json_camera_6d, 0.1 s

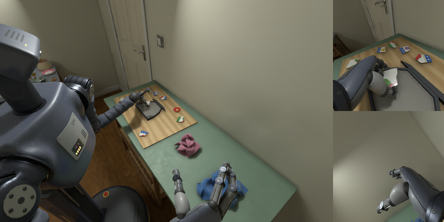R 75 136 358, 18 -61 77, 89 -24 -39, 96, tips 15 -12 123, 21 106 124, 4 106 125, -13 107 122, -28 104 102. L -158 -62 1260, 41 52 75, 38 65 -66, 37, tips 16 -10 124, 15 -79 125, 6 -44 67, -10 -41 60, -21 -40 54. Camera 1594, -3 -76 -65
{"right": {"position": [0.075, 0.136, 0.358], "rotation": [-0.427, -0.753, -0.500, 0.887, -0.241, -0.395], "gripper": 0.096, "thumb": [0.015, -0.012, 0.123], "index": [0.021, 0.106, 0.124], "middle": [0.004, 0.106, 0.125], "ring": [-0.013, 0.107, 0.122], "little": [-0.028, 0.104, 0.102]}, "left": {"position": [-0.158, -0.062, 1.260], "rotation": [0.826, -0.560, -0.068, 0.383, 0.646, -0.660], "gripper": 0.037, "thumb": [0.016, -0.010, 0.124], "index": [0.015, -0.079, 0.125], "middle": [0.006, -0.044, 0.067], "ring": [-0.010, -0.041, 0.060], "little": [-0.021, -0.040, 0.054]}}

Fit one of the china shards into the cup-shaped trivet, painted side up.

{"right": {"position": [0.075, 0.136, 0.358], "rotation": [-0.427, -0.754, -0.499, 0.886, -0.240, -0.396], "gripper": 0.096, "thumb": [0.015, -0.012, 0.123], "index": [0.021, 0.106, 0.124], "middle": [0.004, 0.106, 0.125], "ring": [-0.013, 0.107, 0.122], "little": [-0.028, 0.104, 0.102]}, "left": {"position": [-0.158, -0.063, 1.261], "rotation": [0.826, -0.560, -0.069, 0.383, 0.646, -0.660], "gripper": 0.022, "thumb": [0.016, -0.012, 0.124], "index": [0.015, -0.077, 0.125], "middle": [0.006, -0.044, 0.067], "ring": [-0.011, -0.042, 0.060], "little": [-0.021, -0.040, 0.055]}}
